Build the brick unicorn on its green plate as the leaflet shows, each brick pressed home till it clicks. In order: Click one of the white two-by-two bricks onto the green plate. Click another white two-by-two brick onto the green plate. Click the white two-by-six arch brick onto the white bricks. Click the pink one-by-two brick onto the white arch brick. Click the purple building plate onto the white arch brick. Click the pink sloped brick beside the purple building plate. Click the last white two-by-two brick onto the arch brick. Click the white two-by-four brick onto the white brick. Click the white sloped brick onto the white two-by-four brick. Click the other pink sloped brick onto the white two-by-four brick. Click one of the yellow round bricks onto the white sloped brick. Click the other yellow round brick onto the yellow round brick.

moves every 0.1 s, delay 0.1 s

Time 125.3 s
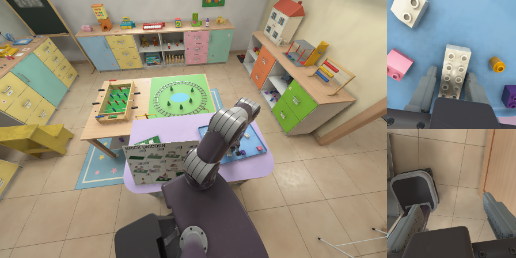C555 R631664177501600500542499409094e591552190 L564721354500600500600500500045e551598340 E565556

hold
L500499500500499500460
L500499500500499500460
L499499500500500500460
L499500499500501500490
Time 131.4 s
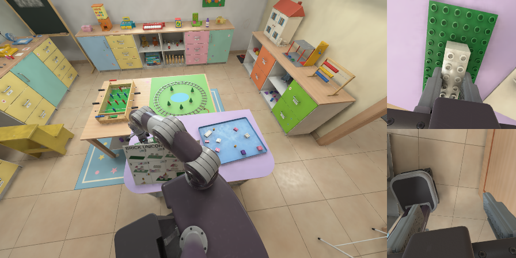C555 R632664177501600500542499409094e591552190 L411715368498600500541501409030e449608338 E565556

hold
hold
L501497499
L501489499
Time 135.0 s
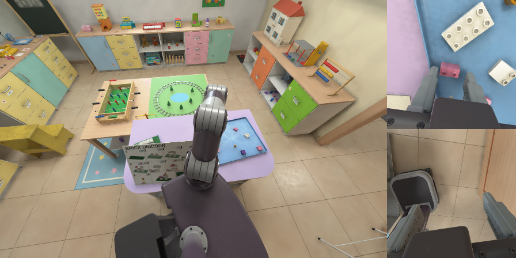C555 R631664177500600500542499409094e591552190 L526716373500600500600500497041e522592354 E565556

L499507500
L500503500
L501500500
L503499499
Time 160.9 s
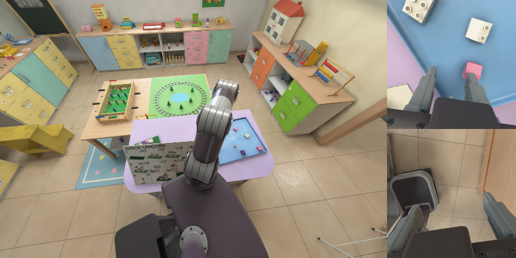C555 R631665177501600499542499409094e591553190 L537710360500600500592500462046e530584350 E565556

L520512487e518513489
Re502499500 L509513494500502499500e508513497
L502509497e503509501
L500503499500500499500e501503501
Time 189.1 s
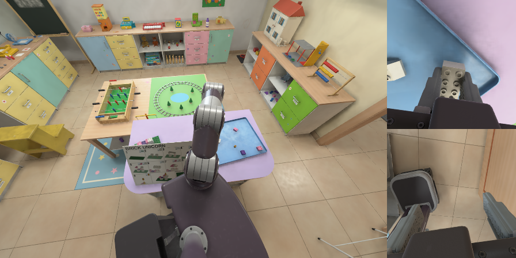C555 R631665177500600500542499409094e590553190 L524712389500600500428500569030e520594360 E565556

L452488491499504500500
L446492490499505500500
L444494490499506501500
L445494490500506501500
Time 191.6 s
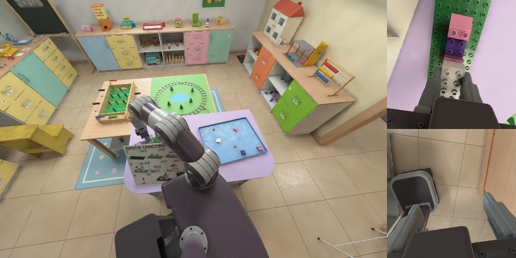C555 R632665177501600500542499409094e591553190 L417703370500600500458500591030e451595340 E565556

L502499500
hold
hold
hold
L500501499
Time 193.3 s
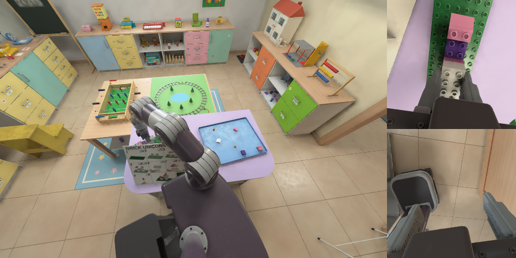C555 R632664177501600500542499409094e591553190 L417706370499600500459500591030e451597340 E565556

hold
hold
L501499500500500500515
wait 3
L500499499
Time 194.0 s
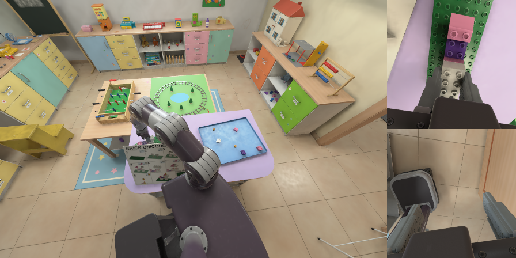C555 R632665177501600500542499409094e591553190 L417706370499600500459500591030e451597340 E565556

hold
hold
hold
L501497500
L501489500
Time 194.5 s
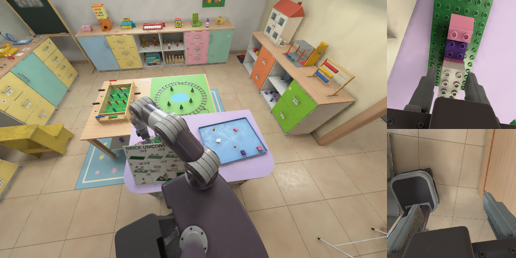C555 R632665177501600500542499409094e591553190 L417706370499600500459500591045e451597340 E565556

L503480500
L512477500
L523480500500501499500
L537489501500504499500
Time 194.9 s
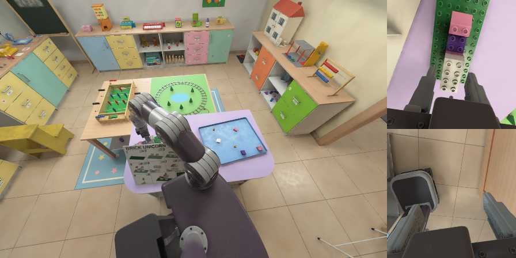C555 R632665177501600500542499409094e591553190 L419700370499600500459499591045e453590340 E565556

L548499501500507499500
L553503501499510499500
L554504502499511499500
L554505502500511500500
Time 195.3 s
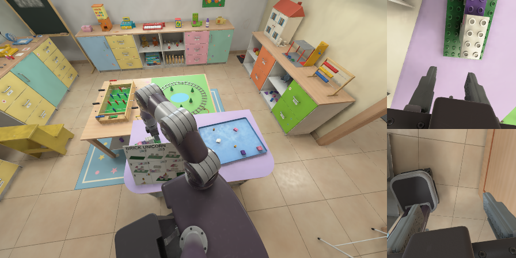C555 R632665177501600500542499409094e591553190 L438698371500600500468500595045e462583343 E565556

L555505501500511500500
L554505501500512499500
L554505501500512499500
L554505501500511499500
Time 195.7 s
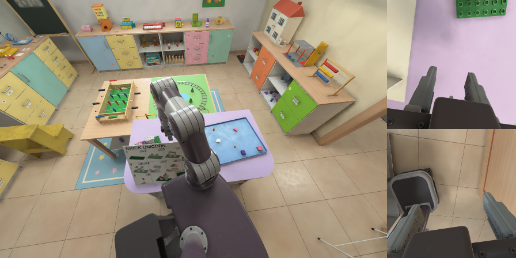C555 R632665177501600500542499409094e591553190 L461700372499600500485500599045e475580348 E565556

L554505501500511499500
L554506501500512499500
L554506502500512499500
L554505502500511499500
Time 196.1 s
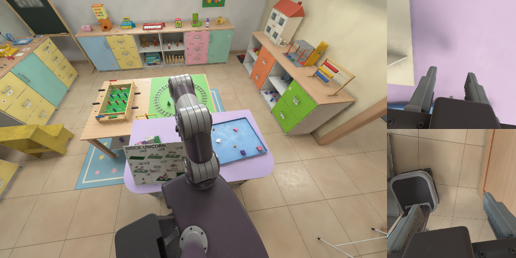C555 R632665177501600500542499409094e591553190 L485703373499600500502500600045e490580352 E565556

L554505501500511499500
L554505501500512499500
L554505502501512499500
L554505502501511499500
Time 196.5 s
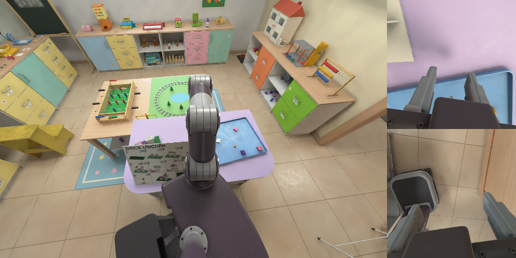C555 R632665177501600500542499409094e591553190 L508705373499600500519501598045e508581355 E565556

L554506502500511499500
L554506502500512499500
L553506501500511498500
L548508501500508498500
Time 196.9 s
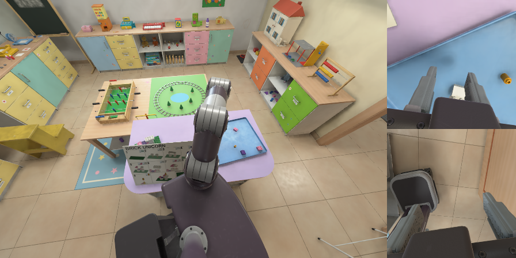C555 R631665177501600500542499409094e590553190 L531708374499600500535500594045e525585354 E565556

L540511502500505499500
L525514501
L511515500
L502509500
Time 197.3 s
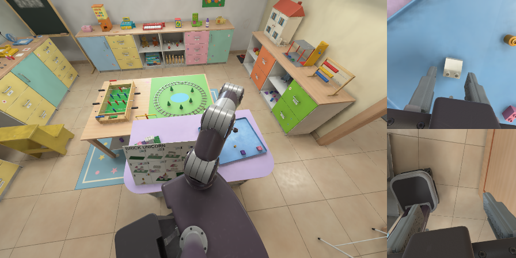C555 R631665177501600500542499409094e590553190 L548712375499600500543501590045e537591353 E565556

hold
hold
L500500499
L500501499
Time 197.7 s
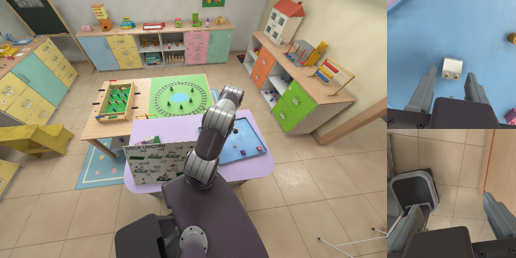C555 R631665177501600500542499409094e590553190 L549715375500600500543500590045e538593353 E565556

L500507500
L500514500
L500515500
L500512500
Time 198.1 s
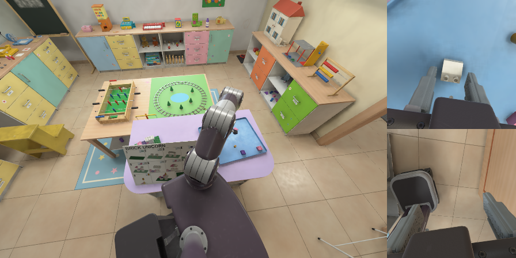C555 R631665177501600500542499409094e590553190 L549718375500600500543500590045e538596354 E565556

L499507499
hold
hold
hold
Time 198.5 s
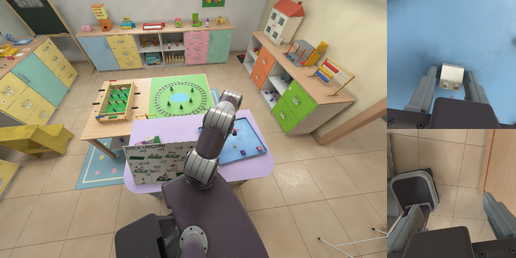C555 R631665177501600500542499409094e590553190 L549722375500600500543500590045e538600354 E565556

hold
hold
L499499500
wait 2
L499499500500500500460
L499499500500500500460
L499499499500500500460
L499499499500500500490
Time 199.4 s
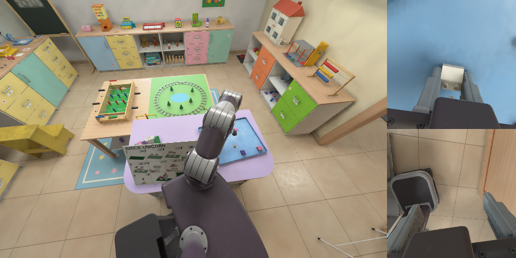C555 R631665177501600500542499409094e590553190 L549722375500600500543500590031e538600354 E565556

L499497500500500500490
L499489500500500500490
L498480500
L490475501500502500500
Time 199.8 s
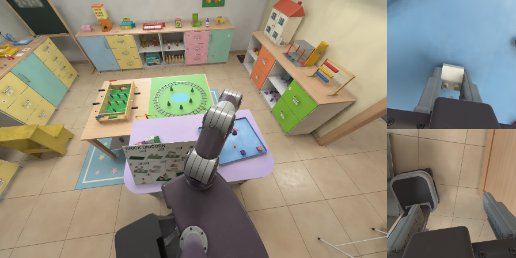C555 R631665177500600500542499409094e590553190 L549720375500600500543500590031e538598354 E565556

L480476503500504500500
L466481506500510500500
L455485508500518500500
L450489508500524500500
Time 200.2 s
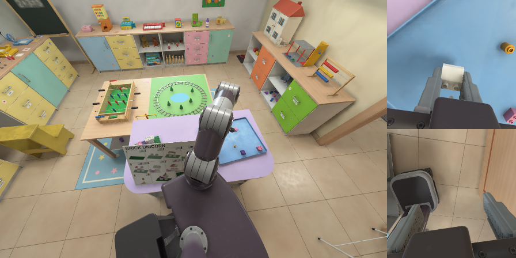C555 R631665177500600500542500409094e590553190 L540710377500600501550499587031e531588354 E565556

L448492507499528500500
L447493504499530501500
L446492502500531501500
L446492500501531500500
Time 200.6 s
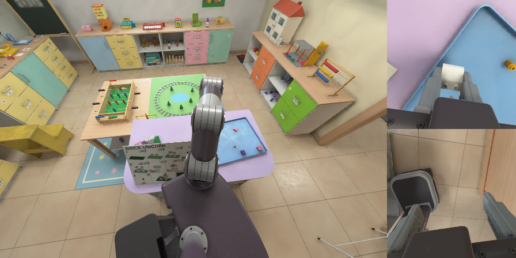C555 R632665177500600500542499409094e591553190 L518706380501600500580499560031e515584356 E565556

L446493497500530500500
L446493495500530501500
L446493495500531501500
L447493495500531501500
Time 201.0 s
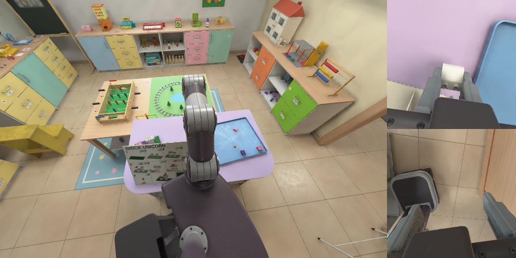C555 R632665177501600500542500409094e591553190 L495703379501600500598499519031e498581355 E565556

L446493495500530501500
L446492495500530501500
L447492495500531500500
L447493494500531500500
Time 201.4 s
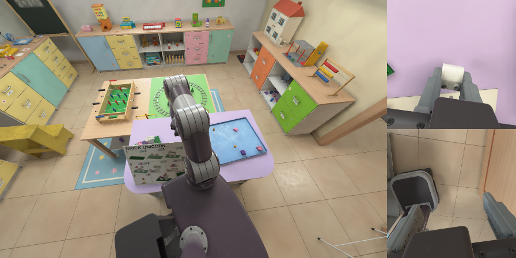C555 R632665177501600500542499409094e591553190 L472700377501600500596499473030e482580351 E565556

L446493495501530501500
L446493495501530501500
L446493495500530501500
L447494495500529501500
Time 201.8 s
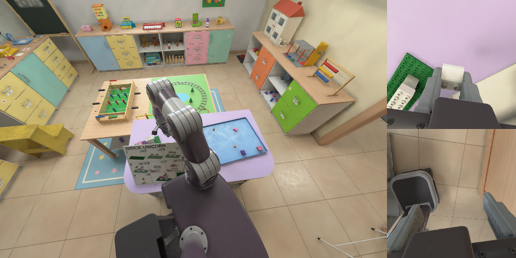C555 R632665177501600500542500409094e591553190 L449697375502600500575499433030e469581345 E565556

L448495495501527501500
L454498496501519501500
L463502497500511501500
L477508498500505501500
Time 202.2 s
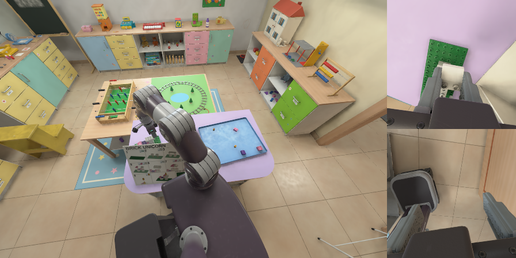C555 R632665177501600500542500409094e591553190 L428695373501600500545500411030e458585341 E565556

L490512499
L498508499
hold
L501499500
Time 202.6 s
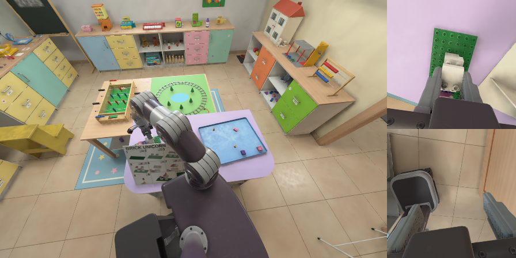C555 R632665177501600500542499409094e591553190 L422699372501600500541500409030e454590341 E565556

hold
hold
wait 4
L503500500499500501500
L504501500
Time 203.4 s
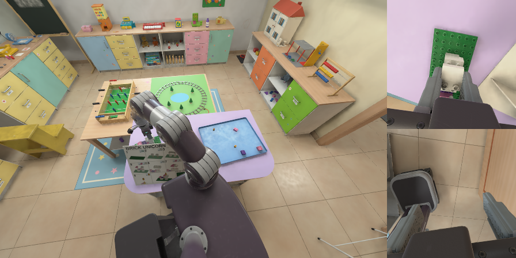C555 R632665177501600500542499409094e591553190 L422699373501600500541500409030e454590341 E565556

L503501500
L501502499
L501504499
L500505499
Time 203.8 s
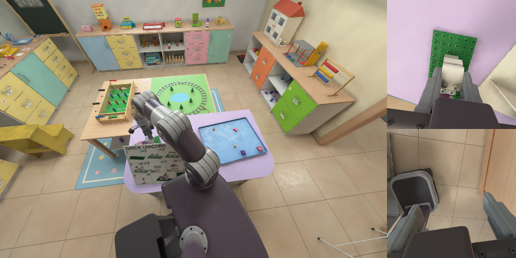C555 R632665177501600500542499409094e591553190 L422700373500600499541499409030e455591341 E565556

L500508500
L501512499
L501511499
L501509499
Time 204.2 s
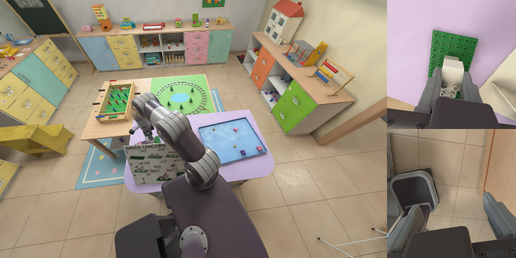C555 R632665177501600500542500409094e591553191 L422702373499600500542500409030e454593342 E565556

L501505500
L501501500
L501500500
hold
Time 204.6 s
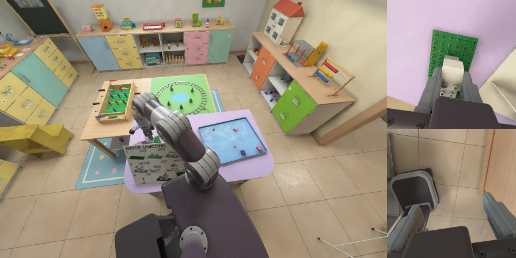C555 R632665177501600500542499409094e591553190 L422702373499600499542500409030e455592342 E565556

hold
L501500499500501500515
hold
L500500500500500500500
